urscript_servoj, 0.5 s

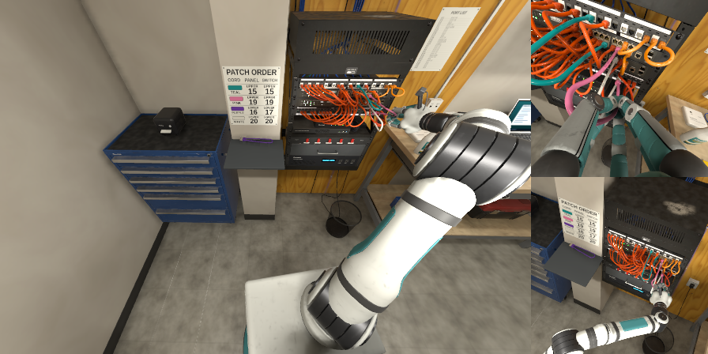R joints 54 26 84 80 52 28, 640 -465 1256, 94 2 -34, -19 -78 -59, 0, tips 0 -11 147, 6 -4 150, 3 5 150, -6 6 151, -11 -2 146. Torso joints 675. Base. Camera 21 173 1622, 68 -10 -73, -15 -99 0
servoj([0.9419, 0.4467, 1.4732, 1.4025, 0.9017, 0.4962])
rq_move(254)
set_thumb([0.000, -0.011, 0.147])
set_index([0.006, -0.004, 0.150])
set_middle([0.003, 0.005, 0.150])
set_ring([-0.006, 0.006, 0.151])
set_little([-0.011, -0.002, 0.146])
set_torso([0.675])
set_base([0.000, 0.000, 0.0000])

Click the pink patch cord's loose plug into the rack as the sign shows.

servoj([0.9976, 0.2969, 1.7330, 1.7327, 0.9550, 0.2360])
rq_move(165)
set_thumb([0.000, 0.022, 0.121])
set_index([-0.041, 0.013, 0.101])
set_middle([-0.026, -0.035, 0.101])
set_ring([0.025, -0.035, 0.101])
set_little([0.030, 0.009, 0.105])
set_base([0.000, 0.000, -0.0002])
